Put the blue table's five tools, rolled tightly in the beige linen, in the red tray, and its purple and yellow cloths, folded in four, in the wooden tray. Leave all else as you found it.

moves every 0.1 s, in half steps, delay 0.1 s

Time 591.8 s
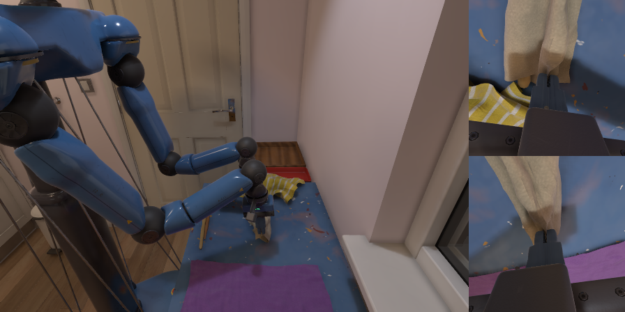C530 R517657394512599499599488494002e439618364 L510659439506600501401506489002e431623452

L528480505500508492500
R500500500500500498500 L530484503502510492500
L528490501502508492500
L516494501
R498500500 L506498502500502498500
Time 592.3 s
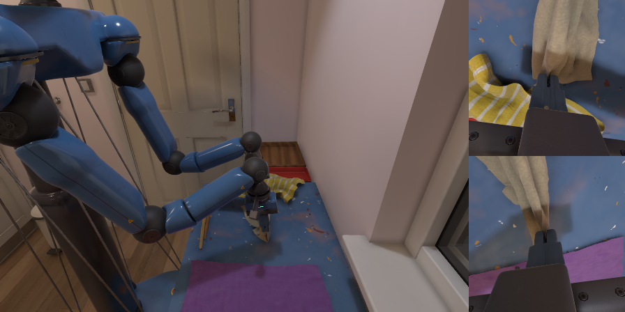C530 R518655394514599499599486494002e439618364 L518655439513599501401513496002e435622452

hold
hold
R512492497500500498500 L514492499500502498500
R524484497500498496500 L530484499500506496500
R530486497500498494500 L536486498500506494500
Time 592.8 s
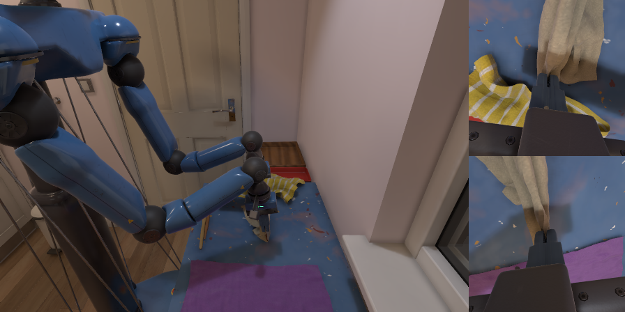C530 R520654393515599500599485494002e440617364 L520653440515599500401515498002e438621451

R532490497498498494500 L538490498500506494500
R532494497498498494500 L538494498502506494500
R534496497500500492500 L538496498502506492500
R536502496500500494500 L540502498
R538508496500500494500 L542506498500500494500
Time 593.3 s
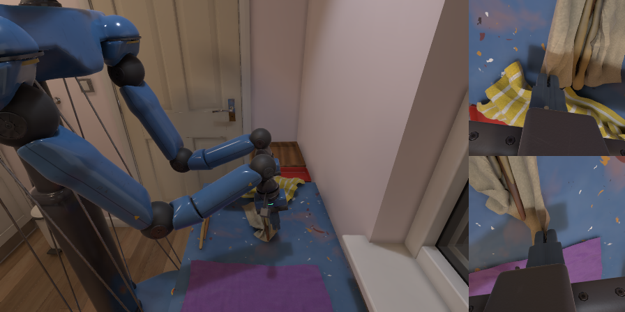C530 R529652393521598499598479496002e445614365 L531652439520598500402520504002e445618451

R540514496500500494500 L544514498500500494500
R540518496500500496500 L544518498500500494500
R540520496500500496500 L542520496500500494500
R540522496500500494500 L540522496
R538524496 L538526498
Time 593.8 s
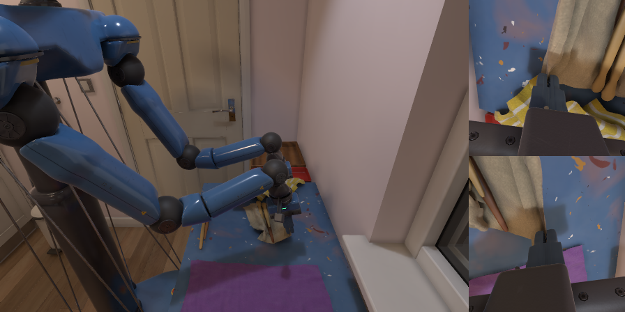C530 R540657392525597499597475496002e452610366 L543656438525597499403525504002e452615450

R536526496 L536528498500500498500
R534528497 L534530497
R532530497 L530532499
R528528497 L526532499
R524524497 L522528499
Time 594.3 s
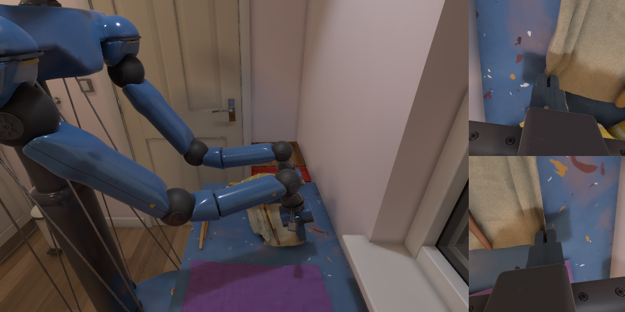C530 R550665391526597499597474496002e460604367 L553665437525597499403525504002e459610449

R520520497 L516522499
R514518499 L512516499
R510514500 L508514500
R508512500 L506512500
hold
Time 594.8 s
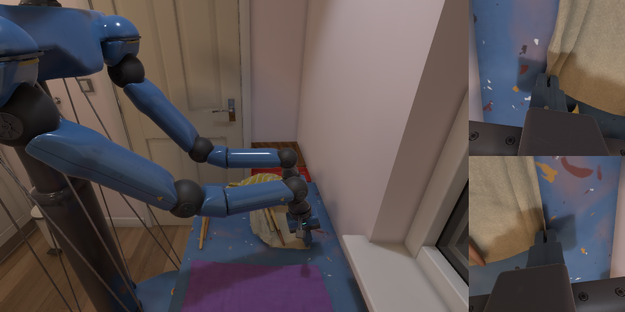C530 R555671391526597499597474496002e465599368 L557671437525597499403525504002e463607449

hold
hold
R500504500 L500504502
R502506500500500500511 L502508502500500500511
R504504500
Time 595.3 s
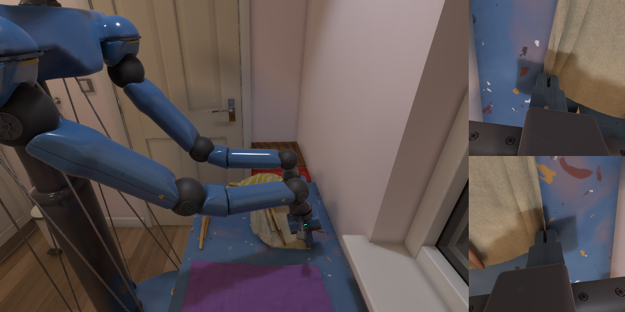C530 R555672391526597499596474496002e465598368 L557672437525597499403525504002e463607449

L502502500
hold
hold
hold
R498504500500500500513 L498504500500500500513
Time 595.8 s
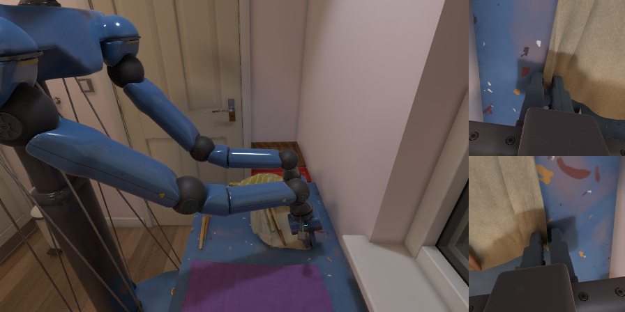C530 R556672390526596499596474496013e466598368 L557672437526597499403526504013e464606449

hold
hold
hold
R498506500 L498506500
R496498500 L498498500
R494488502 L496488500
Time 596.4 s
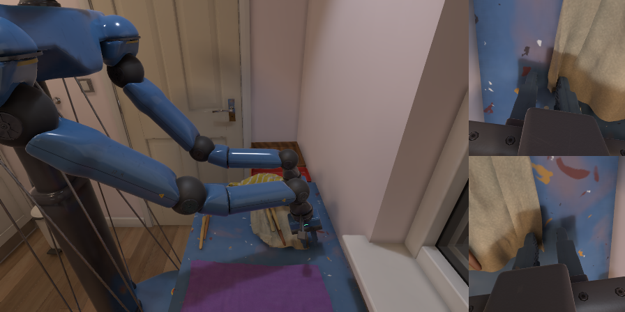C530 R556671390526596499596474496026e465599368 L557671437526597499403526504025e463607449

R496474504 L494474502
R492464504 L492464504
R482460507500500504500 L484460509500500502500
R472458511500500508500 L473458517500500504500
R461458516500500508500 L461456526500500506500
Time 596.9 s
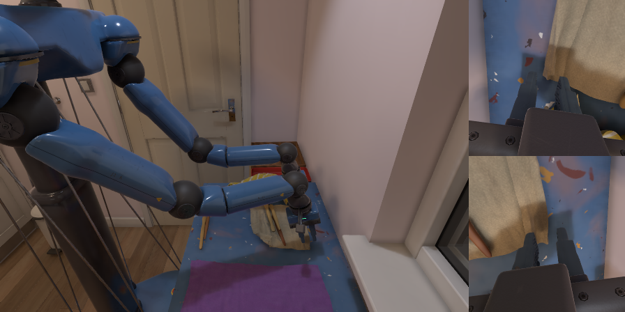C530 R553663392524597499597476496026e462602368 L554663439525597499403525504026e460610450

R449462520500500508500 L451458532
R445470524500500508500 L446464536500500504500
R443478525500500508500 L441472535500500506500
R443490523500500508500 L439482531500500506500
R445498524500500510500 L439490529500500506500
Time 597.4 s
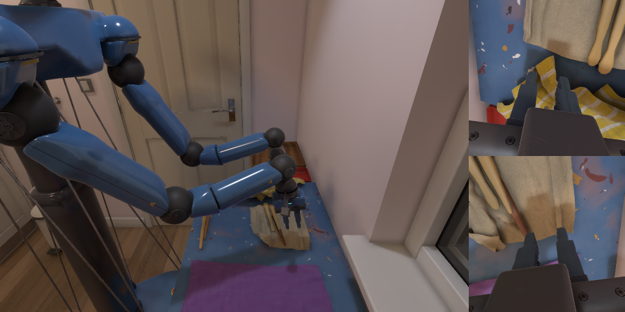C530 R536655399517599500599483496026e453608369 L538653449520598499402520504026e449616454

R445502524501500512500 L435494525
R443504524501500512500 L437496523500500504500
R439504525500500510500 L459498514
R443506524500500510500
R467504513
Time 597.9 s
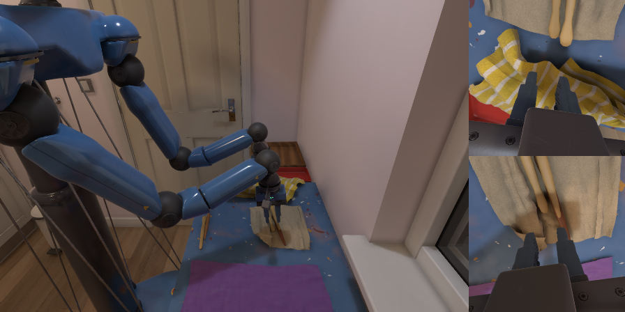C530 R520656405507600500600493496026e446612371 L526652453518598499402518504026e440620456

R488502505
hold
R502500500
R502500498500498502494 L502500496500500500494
R503504486498490506500 L521502473496500500500
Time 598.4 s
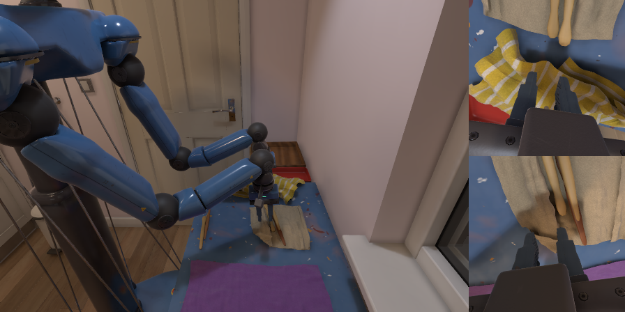C530 R519656406505600500600495496026e446612371 L526652453517598499402517504026e440620455

R509508476498480510493 L540504448492502498493
R511512472499476512500 L545508438490502498500
R511514474499478512500 L545512440488502499500
R507516478499478512493 L540514444488502497493
R503516482499476512500 L532516451488502497500
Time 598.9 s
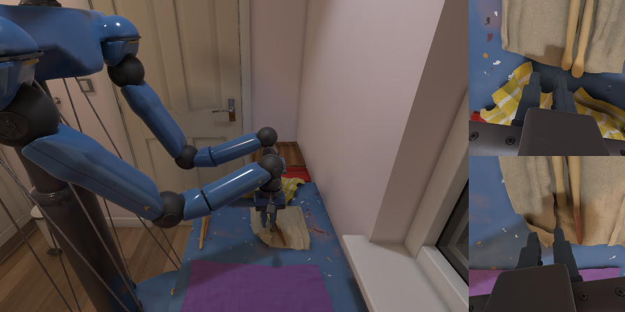C530 R522659400495600499599505515013e452609369 L537654439518598491402518504012e449616452

R499516488499476512496 L526516453488502499496
R500518492498478510500 L524518455490502498500
R502522496498488506497 L520528455494502498497
R500526498498496502500 L516534457
R498526500 L511538466
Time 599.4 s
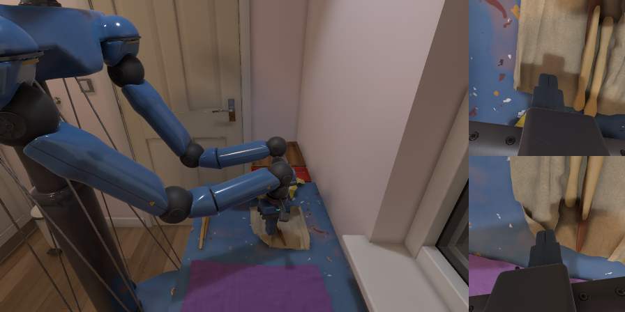C530 R522665397486599496594514532000e455606370 L544661426519597482402520504000e454613448

R498524500 L507538474
R500518500 L505530486
R500512502 L502522494
R500510502 L500518496
R500508500 L500516498
